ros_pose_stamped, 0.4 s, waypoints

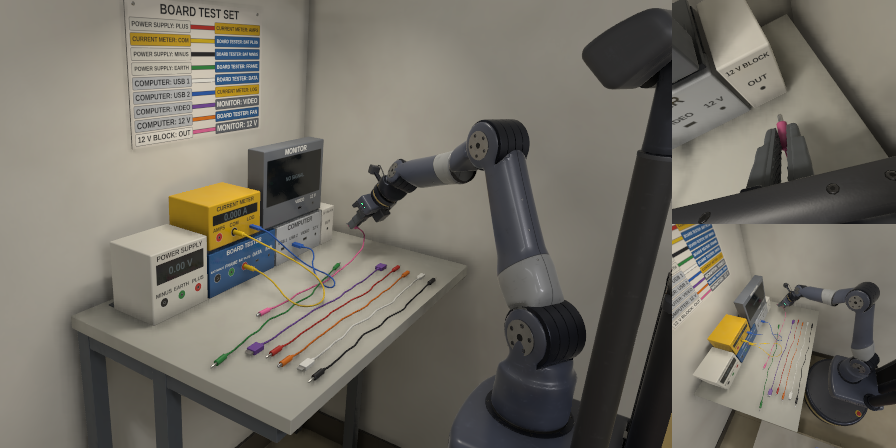R 635 -290 77, 66 -13 -74, -20 -98 0, 9. Base. Camera -85 1008 569, 49 -81 -32, -85 -53 6
pose: {position: {x: 0.6353, y: -0.2899, z: 0.0769}, orientation: {x: 0.928, y: -0.093, z: 0.360, w: 0.034}}
gripper: {position: 0.0091}
base: {forward: 0.0000, left: 0.0000, turn_left: 0.000}

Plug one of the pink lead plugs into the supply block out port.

pose: {position: {x: 0.6569, y: -0.2900, z: 0.0614}, orientation: {x: 0.932, y: -0.003, z: 0.362, w: -0.001}}
gripper: {position: 0.0001}
base: {forward: 0.0001, left: 0.0000, turn_left: 0.000}
